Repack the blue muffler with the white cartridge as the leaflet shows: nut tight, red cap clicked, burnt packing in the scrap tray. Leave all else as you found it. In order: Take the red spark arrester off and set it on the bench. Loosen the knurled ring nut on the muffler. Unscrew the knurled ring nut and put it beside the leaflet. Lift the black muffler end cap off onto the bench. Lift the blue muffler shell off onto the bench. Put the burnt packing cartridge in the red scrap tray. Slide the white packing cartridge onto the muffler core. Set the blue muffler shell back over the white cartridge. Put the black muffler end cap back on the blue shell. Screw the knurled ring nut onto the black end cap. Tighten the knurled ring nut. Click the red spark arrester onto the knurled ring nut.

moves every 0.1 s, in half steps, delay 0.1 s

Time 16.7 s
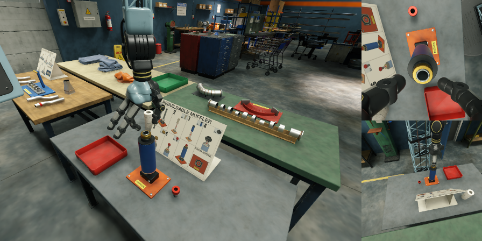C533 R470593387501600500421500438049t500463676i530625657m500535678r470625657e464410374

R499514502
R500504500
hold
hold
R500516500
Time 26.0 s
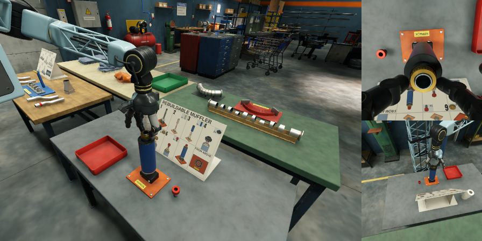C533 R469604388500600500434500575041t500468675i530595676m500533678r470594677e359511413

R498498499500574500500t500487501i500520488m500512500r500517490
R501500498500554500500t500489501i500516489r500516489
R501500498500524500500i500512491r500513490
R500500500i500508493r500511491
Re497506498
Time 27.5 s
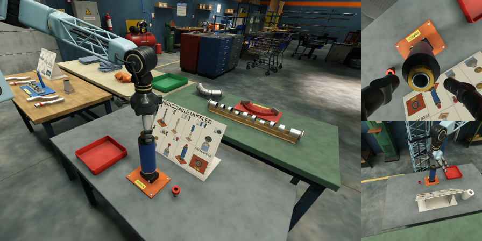C533 R469604388500600500475500597069t500453676i530625657m500545678r470625657e361502413

R512500527e506500502 B486500500
R513500530e506500502 B485500500
R512498527500500500500 B484500500
R512500527 B484500500
R513500530 B484500500
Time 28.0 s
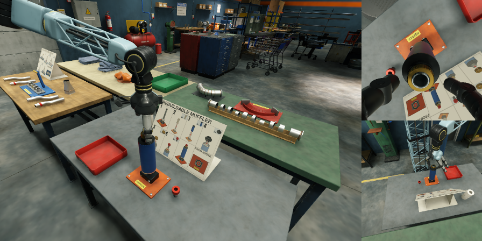C533 R469604388500600499475501597069t500453676i530625657m500545678r470625657e360502406

R513500530 B484500500
R512500527e506502502 B485500501
R511498526e504504501 B486500501
R509500524 B488500500
R507500520 B489500500
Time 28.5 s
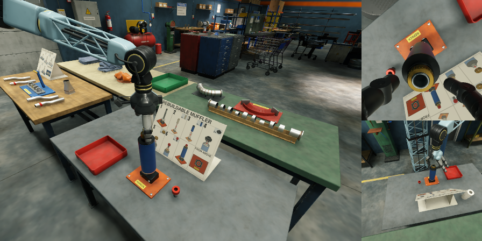C533 R469604389500600499475501597069t500453676i530625657m500545678r470625657e359502399

R508500516 B491500500
R506500512 B493500500
R504500511 B495500500
B496500500
hold
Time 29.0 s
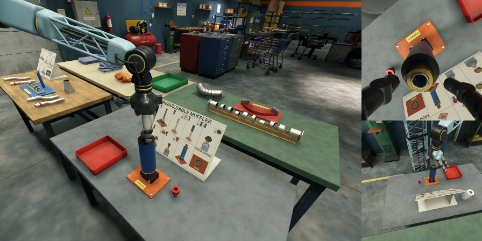C533 R469604389500600500475500597069t500453676i530625657m500545678r470625657e359501395

hold
hold
hold
hold
R500498500
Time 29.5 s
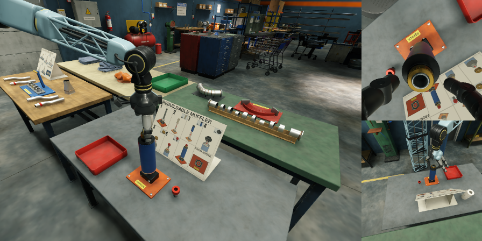C533 R469604388500600500475500597069t500453676i530625657m500545678r470625657e359501395

Re500502500
Re497504500
Re497506500
Re497508500
Re499506502
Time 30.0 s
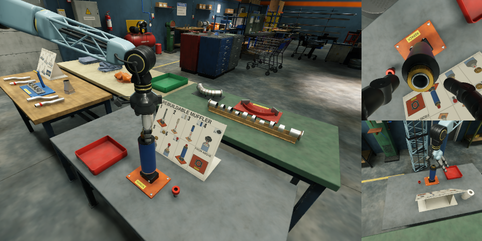C533 R469604389500600500475500597069t500453676i530625657m500545678r470625657e358501395

Re499508502
Re497510500
Re497510500
Re497512500
Re497514500
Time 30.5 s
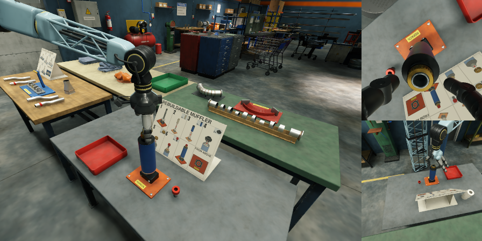C533 R469604389500600500475500597069t500453676i530625657m500545678r470625657e358504395

R500498500e497512500
Re497514500
Re497516500
Re494516501
Re497516500
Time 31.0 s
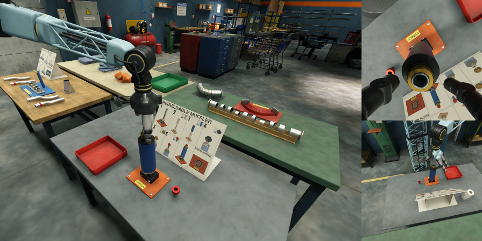C533 R469604389501600500475500597069t500453676i530625657m500545678r470625657e357508395

Re497520500
Re497518500
Re497510500
Re501502498
Re498508499
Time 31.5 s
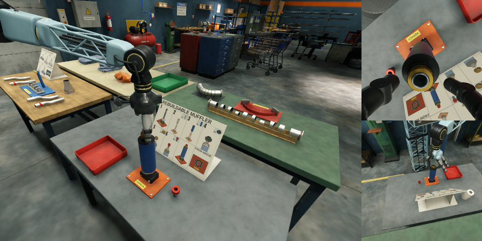C533 R469603388501600500475500597069t500453676i530625657m500545678r470625657e356512395

Re497516498
Re497520498
Re497520498
Re497520498
Re497520498
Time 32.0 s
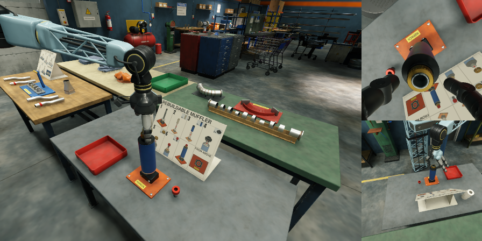C533 R469604388501600500475500597069t500453676i530625657m500545678r470625657e355516395

Re500518497
Re500518497
Re498518496
Re498520496
Re498522496
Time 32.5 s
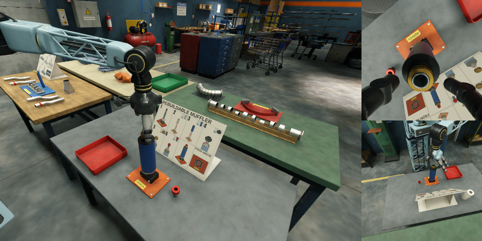C533 R469604388501600500475500597069t500453676i530625657m500545678r470625657e354521394

Re498522496
Re498522496
Re500522497
R500502503e500518497
Re501516496
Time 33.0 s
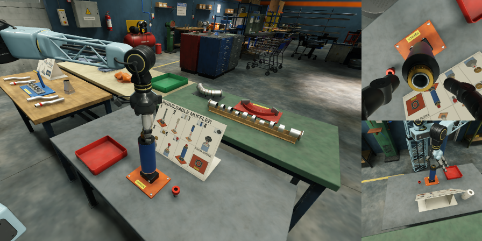C533 R469604388501600500475500597069t500453676i530625657m500545678r470625657e354526393

Re501518496
Re500516497
Re500512497
Re500510497
Re501510498
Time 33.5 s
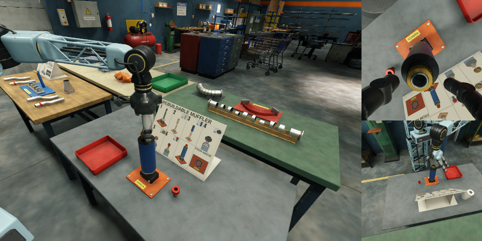C533 R469604389501600500475500597069t500453676i530625657m500545678r470625657e353530392

Re501508498
hold
Re501508498
hold
R498502499
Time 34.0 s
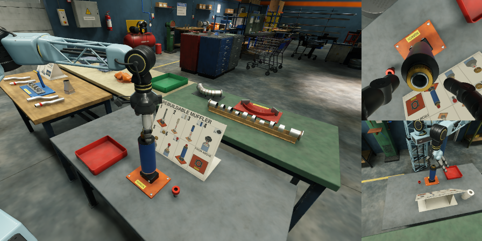C533 R469604389501600500475500597069t500453676i530625657m500545678r470625657e353532391

hold
hold
hold
Re501492498
Re504464491
Re505438484
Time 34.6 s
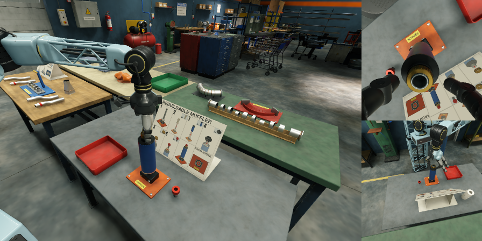C533 R469604389500600500475500597069t500453676i530625657m500545678r470625657e353532391

Re506428479
Re508426476
R500500500e509428474
Re515430474
Re515432474
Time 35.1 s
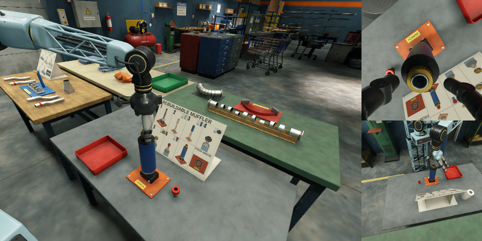C533 R469604389500600500475500597069t500453676i530625657m500545678r470625657e355514385

Re516436472
Re520438470
Re522438469
Re523440470
Re526442469
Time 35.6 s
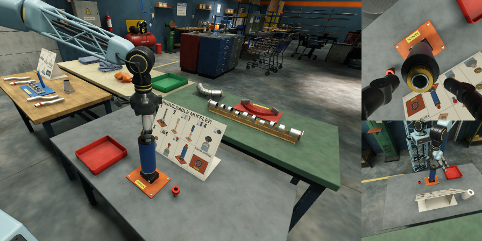C533 R469604389500600500475500597069t500453676i530625657m500545678r470625657e361496378

Re527446468
Re528448466
R498500499e530450468
Re533452467
Re533456467
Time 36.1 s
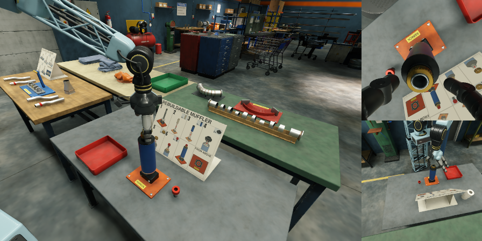C533 R469604389500600500475500597069t500453676i530625657m500545678r470625657e368481369

Re533458467
R500498500500500500500e534460468
Re534464468
Re534466468
Re534468468
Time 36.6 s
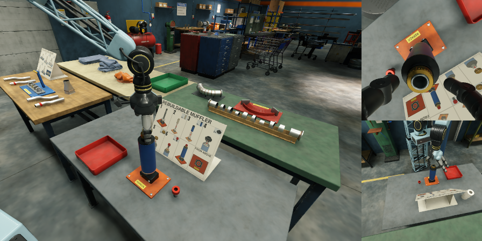C533 R469604389500600500475500597069t500453676i530625657m500545678r470625657e377470361

Re533470470
Re533472470
Re535474471
Re533478473
Re533478473
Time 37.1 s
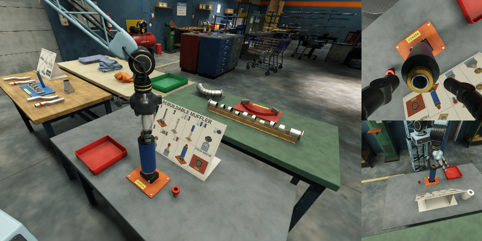C533 R469604389500600500475500597069t500453676i530625657m500545678r470625657e386462353

Re533480473
Re532482474
R498500499e531486476
Re531486476
Re531486476
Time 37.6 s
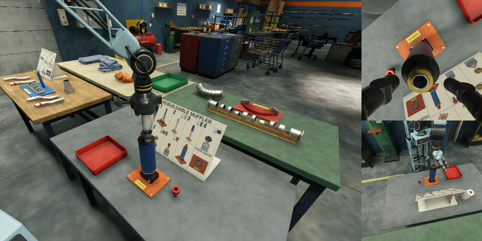C533 R469604389501600500475500597069t500453676i530625657m500545678r470625657e395457346

Re531488476
Re530490478
Re529490479
Re529490479
Re529492479
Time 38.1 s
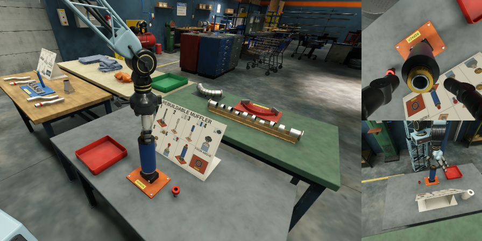C533 R469604389501600500475500597069t500453676i530625657m500545678r470625657e403454339

Re527494481
Re527494481
Re527494481
Re526496482
hold
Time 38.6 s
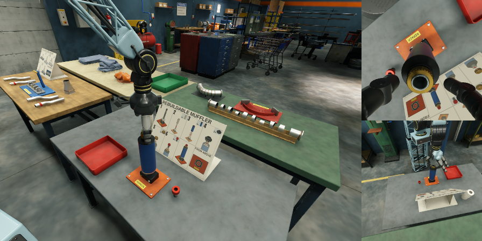C533 R469604389501600500475500597069t500453676i530625657m500545678r470625657e410452334

hold
hold
hold
hold
R500500500500540500500t500503500m500498500
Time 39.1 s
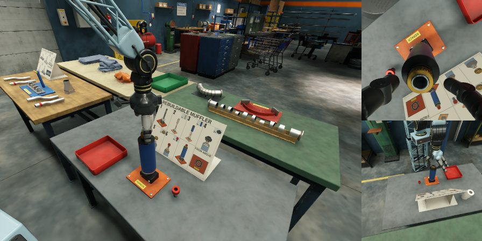C533 R469604389501600500475500597069t500453676i530625657m500545678r470625657e411452333

R500500500500580500500t500506500m500494500
R498500499500594500500t500509500m500491500
R498500499500596500500t500505500m500495500
R498502499500598500500t500505500m500495500
R500502500500598500500t500505499i500499501m500493499
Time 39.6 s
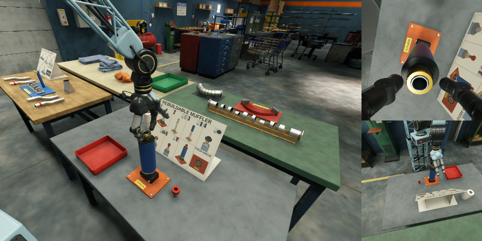C533 R469604388500600500548500588056t500459676i530625657m500538678r470625657e406453336

R500500500500596500500t500502500i500500499m500498500
R500500500500596500500t500505499i500499500m500493499
R498502499500598500500t500501500i500501499m500501500e460516532
R498502499500598500500
R500500500498598499500
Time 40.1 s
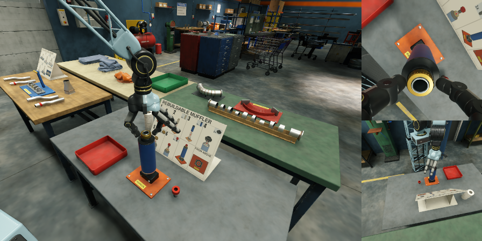C533 R469604388500600501599500514046t500464676i530625657m500533678r470625657e398456343

R501500498498598499500
R500500500500596500500
R497500500500596500500e457528533
R500502500500598500500
R500502500500598500500
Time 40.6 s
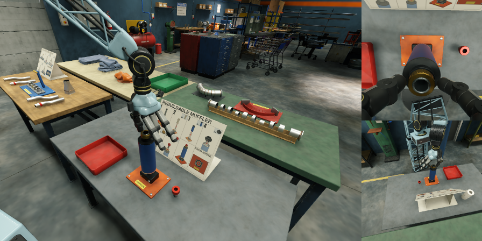C533 R469604388500600500570500429048t500463676i530625656m500535678r470625657e387462352

R501500498500596500500e455536539
R501500498498594499500
R499502502498590499500t500501500m500499500
R500502500500568500500t500505500m500496500
R501500498500540500500m500493500
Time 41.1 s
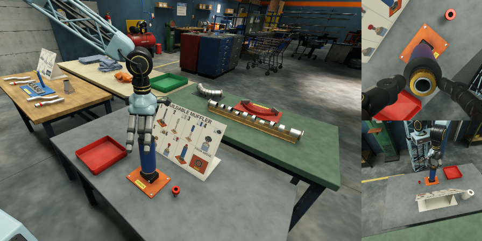C533 R469605388501600500490500401047t500464676i530625656m500534678r470625657e375472362

R500500500500516500500m500496500
R500502500500504500500t500504500m500501500
Rt500504500m500501500
R501500498t500501500
Rt500509498i500497503m500484496r500498501
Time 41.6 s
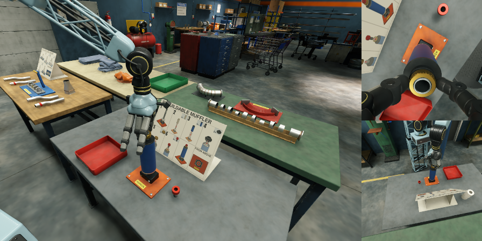C533 R469605388500600500478500403039t500469676i530625656m500532678r470625657e373474364

Rt500520493i500493506m500467488r500495504
Rt500529488i500493506m500456480r500493506
Ri500493506r500492506
Rt500530488i500492506m500457480r500492506
R500498500i500492506r500492506
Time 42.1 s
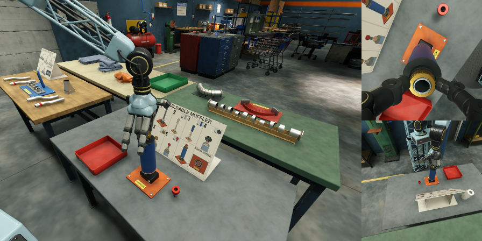C533 R469605388500600500478500403034t500471675i530618663m500528677r470616664e373474364

Ri500492506r500492505
Rt500529488i500492505r500492505
Rr500492505
Ri500497502r500492505
Ri500496502r500492505
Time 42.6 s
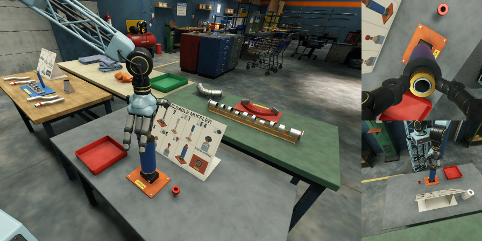C533 R469605388500600500478500403034t500471675i530605671m500529677r470605671e373474364

R498496499
hold
Ri500497501r500499500
Ri500496502
R501496498500482500500
R501496498500444500500i500496502r500498501
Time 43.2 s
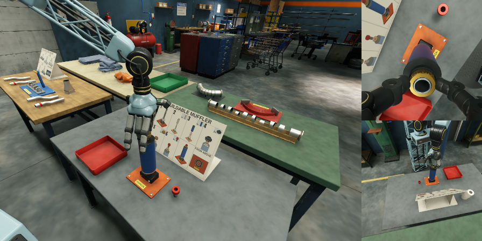C533 R469605388500600500478500403034t500471675i530600674m500528677r470598675e373474364

R500496497502416501500e533464467
R500496497502406501500
R500496497500402500500
R500496497500402500500i500498500r500499500
R500498497500402500500
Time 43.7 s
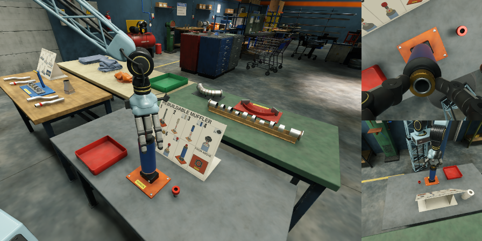C533 R469605388500600500548500412034t500471675i530596676m500528677r470596676e382466356

R500498497502402501500
R501496498502402501500e541474466
R501496498500402500500
R501496498500402500500
R502498497502402501500
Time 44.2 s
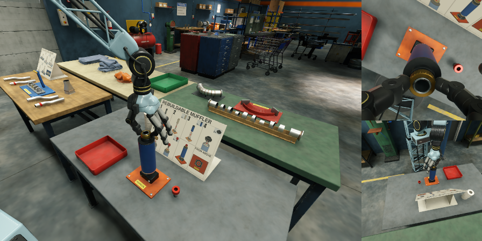C533 R468605388500600500599500486034t500471675i530594676m500528677r470595676e393458347

R502498497502402501500
R501496498500404500500
R503498500499404502500e531490479
R503498500499402502500
R503498500502402501500
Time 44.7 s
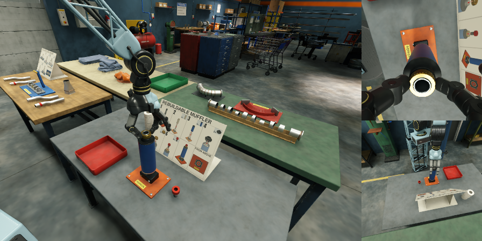C533 R468605388500600500571500571034t500471675i530595676m500528677r470595676e403454339

R503498500502402501500
R503498500500404500500
R503498500500406500500e523494483
R502498501499406502500
R502498501499406502500
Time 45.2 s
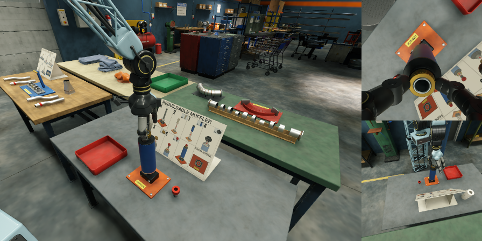C533 R469605387500600500487500599034t500471675i530595676m500528677r470595676e411451332

R502498501502408501500
R502498501502408501500
R500498500500406500500
R500498500500406500500
R499498502500408500500
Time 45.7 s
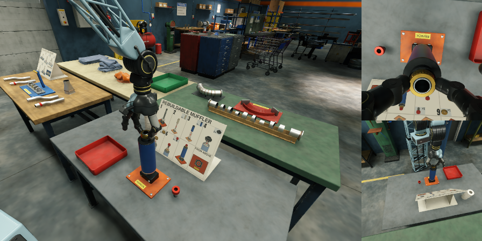C533 R469604387500600500415500552034t500471675i530595676m500528677r470595676e419450327

R499498502500408500500e518498486
R499498502502406501500
R499498502502414501500t500520493m500470489
R498498499500440500500t500505499m500493499
R497498500500468500500t500499500m500500501
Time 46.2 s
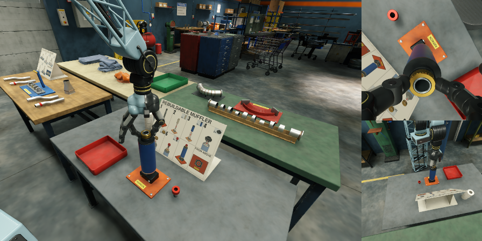C533 R469604388500600500405500469034t500471675i530595676m500528677r470595676e425450323

R497498500500488500500m500500499
Rt500500499m500501499
R500500500500500500500t500500499
Rt500497500i500502499m500503500r500502499
Rt500496500m500504500
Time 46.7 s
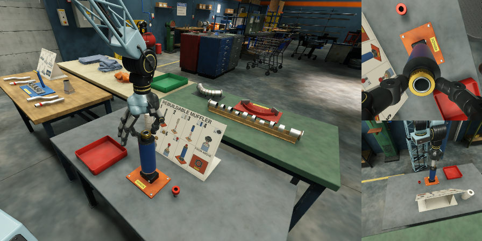C533 R469604388500600500411500455039t500468675i530595676m500531677r470595676e426450322

R498500499500512500500t500496500
R498500499500548500500i500510495m500501500r500510495
R500500500500580500500i500515492r500517490
R500500500500592500500i500521487m500500501r500516490e471502521
R500500500498594499500i500518488r500516489
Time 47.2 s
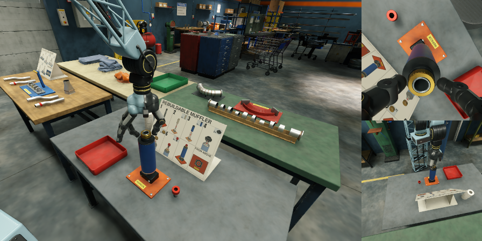C533 R469604388500600500401500486046t500464675i530604671m500534678r470604672e424450323

R500500500498594499500i500514490r500512491
R500500500500592500500r500509493
R500500500500592500500i500504497r500506495
R500498500498592499500
R499498502498592499500
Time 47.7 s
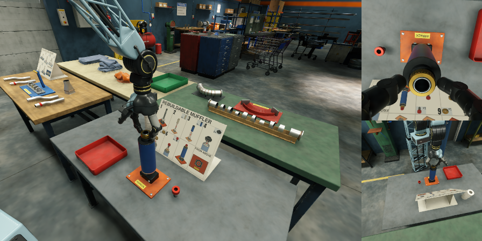C533 R469604388500600500427500568047t500464675i530624658m500534678r470622659e417450328

R500500500500594500500
R500500500500594500500e470506522
R500500500500594500500
R499500502498594499500
R501500498498596499500
